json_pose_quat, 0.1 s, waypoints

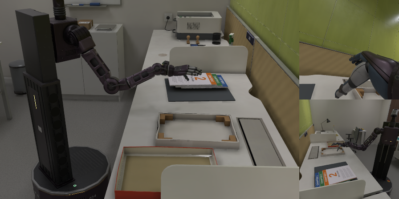R 505 -595 195, 71 -39 -59, 15 -73 66, 81, tips 13 -10 103, 18 89 104, 4 89 105, -10 90 102, -23 85 87. Base. Camera -748 -1670 812, 59 68 -42, 75 -66 -1
{"arm": {"position": [0.505, -0.595, 0.195], "rotation": [0.304, 0.868, 0.202, 0.337], "gripper": 0.081, "thumb": [0.013, -0.010, 0.103], "index": [0.018, 0.089, 0.104], "middle": [0.004, 0.089, 0.105], "ring": [-0.010, 0.090, 0.102], "little": [-0.023, 0.085, 0.087]}, "base": [0.000, 0.000, 0.000]}

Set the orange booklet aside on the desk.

{"arm": {"position": [0.535, -0.552, 0.209], "rotation": [0.302, 0.858, 0.254, 0.327], "thumb": [0.013, -0.011, 0.103], "middle": [0.003, 0.089, 0.105], "little": [-0.024, 0.087, 0.086]}}
